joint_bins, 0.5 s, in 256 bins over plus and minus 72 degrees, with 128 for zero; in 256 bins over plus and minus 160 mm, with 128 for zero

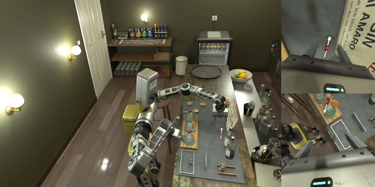R joints 129 83 -81 127 133 -93 -11, 276 -233 221, 18 47 -87, 93 -36 0, 110. L joints 107 12 -108 49 109 -84 117, 607 110 85, 13 -2 -99, 98 -14 13, 62. Torso joints 480. Base. Camera 361 -1300 1249, -22 82 -54, 98 20 -8

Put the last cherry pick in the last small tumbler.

128 128 128 128 128 128 128 255 127 125 128 123 128 128 128 143 128 128 128 128
